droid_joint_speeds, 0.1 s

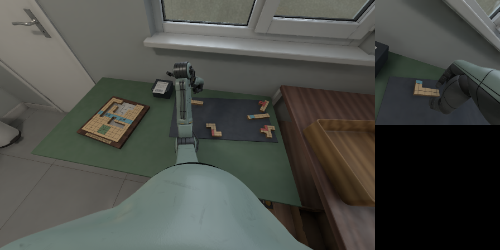R joints -10 38 103 -22 -108 26, 719 58 122, 1 2 -100, 88 -48 0, 19, tips 20 30 148, 20 83 150, 8 52 89, -13 48 80. Torso joints 426. Base. Camera 102 9 662, 57 7 -82, 13 -99 0

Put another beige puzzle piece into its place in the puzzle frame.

[0.38, 0.01, -0.06, -0.11, -0.01, 0.46, 0.83, 0.000, 0.000, 0.000, 0.000, 0.000, 0.000, 0.000, 0.000, 0.000, 0.000, 0.000, 0.000, 0.000, 0.000, 0.000, 0.00]
